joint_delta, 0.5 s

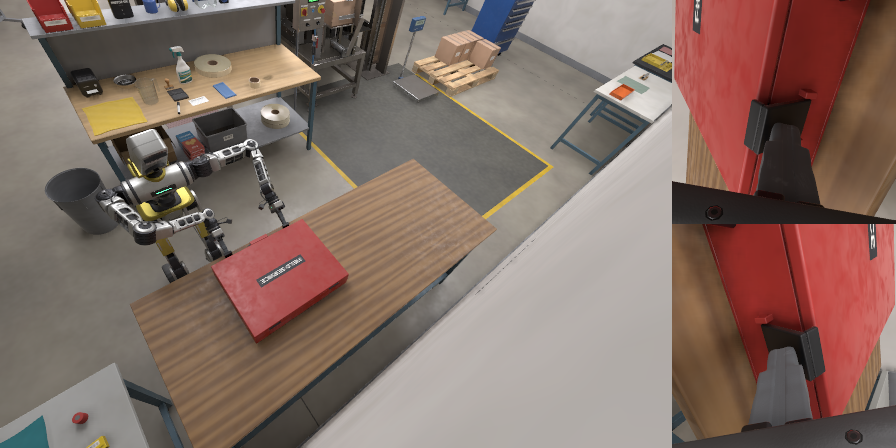R joints 98 -9 -109 95 -138 87 24, 474 113 89, 82 0 -57, 57 0 82, 0. L joints 106 98 -118 113 -125 29 -55, 479 456 90, 82 -1 -57, -57 0 -82, 0. Torso joints 343. Base. Camera 1347 -109 1512, -39 45 -80, 62 77 13

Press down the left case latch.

L499481503484505499505500 B500500500
